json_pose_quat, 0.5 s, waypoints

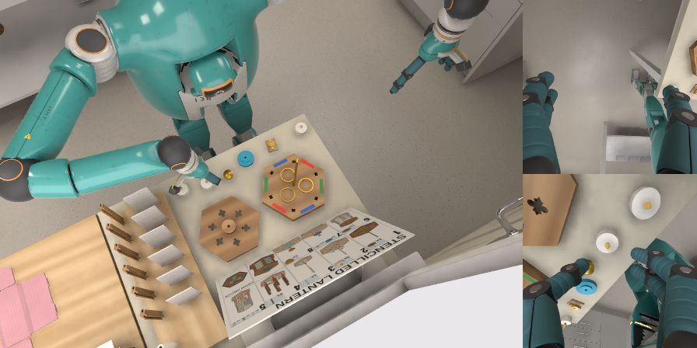R 313 -138 922, -10 15 -98, -84 -54 1, 50, tips 0 -34 146, 12 33 147, -12 33 147. L 416 433 1107, 0 0 -100, 0 -100 0, 126, tips 0 75 145, 12 -74 147, -12 -74 147. Base. Camera 733 -149 1885, -33 15 -93, 47 88 -3
{"right": {"position": [0.313, -0.138, 0.922], "rotation": [0.040, -0.874, 0.477, 0.081], "gripper": 0.050, "thumb": [0.000, -0.034, 0.146], "index": [0.012, 0.033, 0.147], "middle": [-0.012, 0.033, 0.147]}, "left": {"position": [0.416, 0.433, 1.107], "rotation": [0.002, -1.000, 0.001, 0.002], "gripper": 0.126, "thumb": [0.000, 0.075, 0.145], "index": [0.012, -0.074, 0.147], "middle": [-0.012, -0.074, 0.147]}, "base": [0.000, 0.000, 0.000]}

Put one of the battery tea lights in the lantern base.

{"right": {"position": [0.318, -0.137, 0.870], "gripper": 0.051, "thumb": [0.000, -0.035, 0.146]}}
